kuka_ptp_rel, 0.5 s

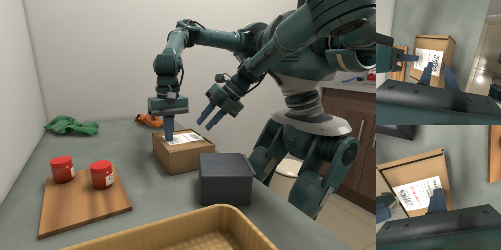R joints 99 4 -119 70 -71 67 -30, 516 0 83, 1 0 -100, 100 0 1, 0. L joints 98 25 -117 129 -142 63 27, 397 4 111, 54 -32 -78, -82 1 -57, 28. Torso joints 385. Base. Camera 715 607 313, -38 -88 -29, -92 40 -1

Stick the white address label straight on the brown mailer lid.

R: PTP_REL {A1 0.03, A2 0.01, A3 0.00, A4 0.05, A5 0.00, A6 0.00, A7 0.03}
L: PTP_REL {A1 12.89, A2 20.14, A3 -0.98, A4 2.99, A5 27.59, A6 -8.25, A7 -17.73}
L: GRIP(65.0)
